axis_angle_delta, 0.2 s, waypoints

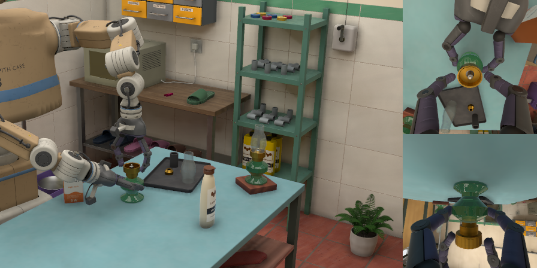R 483 139 787, 5 88 -47, -100 6 0, 61, tips 0 -39 146, 0 38 146. L 484 144 844, 0 0 -100, -97 -23 0, 56, tips 0 36 146, 0 -36 147. Base. Camera 1715 -988 1542, -61 71 -34, 75 66 3

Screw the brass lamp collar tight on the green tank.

right position: 0.0 0.0 0.0; gripper: 4.6; thumb: 0.0 3.6 -1.1; index: 0.0 -4.9 -2.0
left position: 0.0 0.0 0.1; rotation: -0.04 0.26 0.96 0.9; thumb: 0.0 0.0 0.0; index: 0.0 0.0 0.0
